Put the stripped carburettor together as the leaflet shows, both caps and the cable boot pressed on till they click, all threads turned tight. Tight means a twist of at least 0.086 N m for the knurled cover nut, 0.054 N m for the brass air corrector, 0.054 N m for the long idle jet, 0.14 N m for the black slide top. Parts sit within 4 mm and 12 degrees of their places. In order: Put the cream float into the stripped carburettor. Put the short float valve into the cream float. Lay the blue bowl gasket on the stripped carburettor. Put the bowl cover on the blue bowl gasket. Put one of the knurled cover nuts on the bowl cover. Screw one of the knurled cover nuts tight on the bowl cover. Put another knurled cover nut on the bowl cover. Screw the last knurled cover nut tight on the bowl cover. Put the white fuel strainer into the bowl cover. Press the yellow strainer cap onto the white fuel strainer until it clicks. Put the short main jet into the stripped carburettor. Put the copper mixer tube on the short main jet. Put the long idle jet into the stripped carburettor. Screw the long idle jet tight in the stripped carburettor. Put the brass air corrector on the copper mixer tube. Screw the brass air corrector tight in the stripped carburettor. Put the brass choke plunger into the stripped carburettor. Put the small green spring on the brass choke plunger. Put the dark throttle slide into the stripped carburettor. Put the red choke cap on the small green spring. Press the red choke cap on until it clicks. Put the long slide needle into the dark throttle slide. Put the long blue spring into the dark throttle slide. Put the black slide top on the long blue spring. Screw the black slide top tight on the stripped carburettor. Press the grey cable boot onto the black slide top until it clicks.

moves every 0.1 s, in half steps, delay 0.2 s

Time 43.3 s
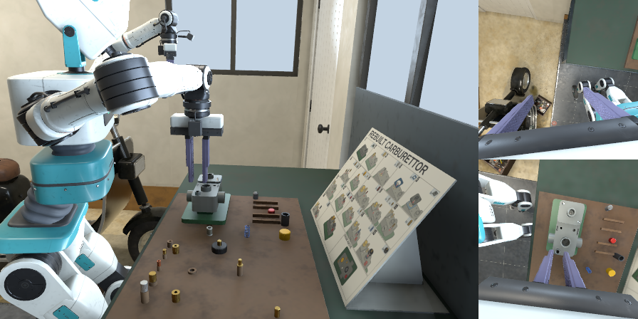C517 R472583461500600501600500497025e451515388 L429537612500600500522500402128e363504624

R481528407498498501500
R481534408498498501500
R483540412498498501500
R484548420498498501500
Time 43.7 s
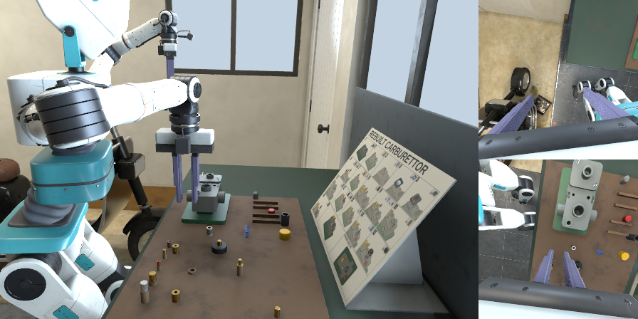C517 R468589440501600501600499499025e435526371 L429537612500600500522500402128e363504624

R486554432498498501500
R491550456
R496540480
R499522492
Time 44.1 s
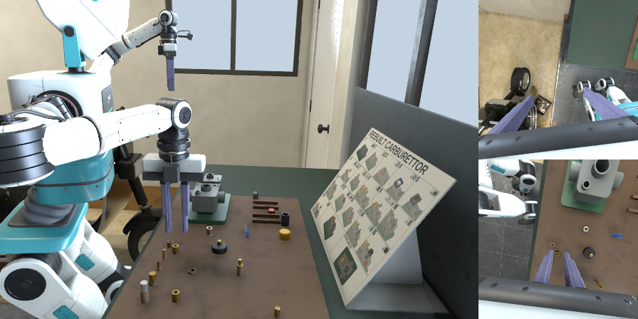C517 R465600425500600501600500500025e421535364 L429537612500600500522500402128e363504624

hold
R500500500
hold
R501502502
R498516501
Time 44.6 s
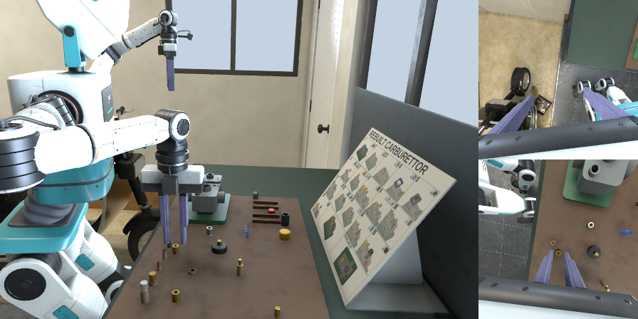C517 R465603424500600500600500500025e420536364 L429537612500600500522500402128e363504624

R498528501
R500520500
hold
hold
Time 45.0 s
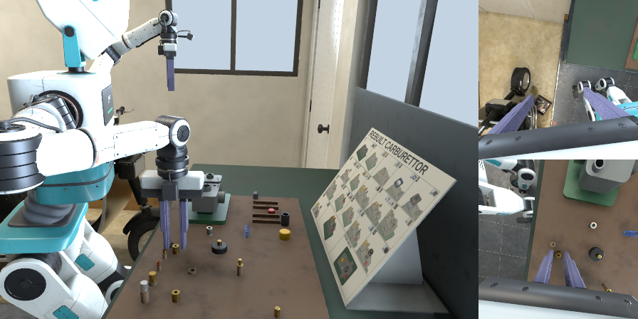C517 R465607424500600500600500500025e421536364 L429537612500600500522500402128e363504624

R500500500500498500495
hold
hold
hold
hold
